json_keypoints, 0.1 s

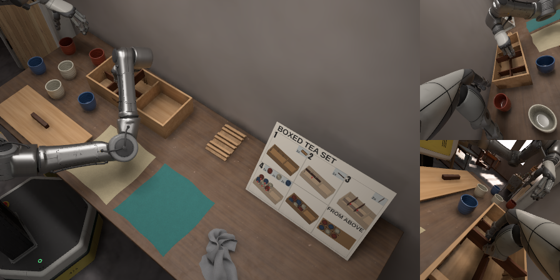R 629 -101 88, -1 3 -100, -32 95 3, 1, tips 17 40 134, 25 59 135, 7 56 135, -11 46 60. L 599 221 204, 0 0 -100, -64 77 0, 104, tips 9 10 133, 25 -112 135, 6 -113 135, -11 -113 131. Base. Camera 181 -1182 1300, 36 43 -83, 75 -66 -2
{"right": {"points": [630.1, -104.6, 207.7, 632.2, -111.3, 87.5, 625.3, -91.0, 88.1], "thumb": [16.7, 39.7, 134.3], "index": [25.3, 58.9, 135.4], "middle": [6.7, 55.8, 134.6], "ring": [-10.8, 46.2, 60.2]}, "left": {"points": [598.5, 221.0, 323.6, 559.2, 268.1, 203.3, 638.4, 173.1, 203.9], "thumb": [8.8, 10.0, 133.1], "index": [24.9, -112.4, 134.9], "middle": [6.5, -112.6, 135.3], "ring": [-11.3, -113.2, 131.3]}, "base": [0.0, 0.0, 0.000]}

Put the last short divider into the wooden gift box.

{"right": {"points": [630.4, -104.9, 202.9, 632.3, -110.8, 82.6, 625.9, -91.9, 83.3], "thumb": [11.7, 52.4, 130.4], "index": [25.2, 55.2, 134.3], "middle": [5.8, 48.2, 130.2], "ring": [-10.8, 45.4, 60.8]}, "left": {"points": [598.8, 221.0, 323.4, 559.5, 268.0, 203.1, 638.6, 173.0, 203.6]}}
